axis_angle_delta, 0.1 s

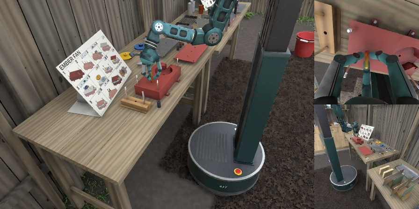R 452 164 918, -1 1 -100, -50 -86 -1, 18, tips 0 -17 152, 15 9 153, -15 9 153. Base. Camera 161 1105 1543, 22 -74 -64, -97 -23 -6

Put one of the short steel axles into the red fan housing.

position: 0.0 0.0 2.7; gripper: 2.6; thumb: 0.0 -0.5 0.1; index: 0.3 0.2 0.0; middle: -0.3 0.2 0.0
